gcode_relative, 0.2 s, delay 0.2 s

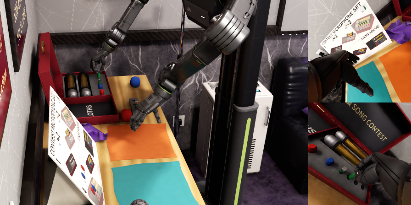R 389 -466 81, -1 1 -100, 98 -19 -1, 5, tips 13 29 104, 20 47 105, 5 48 105, -9 35 47, -18 35 43. L 416 225 177, 0 0 -100, -100 0 0, 81, tips 13 10 103, 18 -89 104, 3 -90 105, -11 -90 102, -24 -88 86. Base. Camera 883 1353 911, -35 -81 -47, -92 39 3

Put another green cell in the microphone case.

T1 G91 G1 X0.7 Y0.3 Z0.1 A0.0 B0.0 C0.0 S0.0
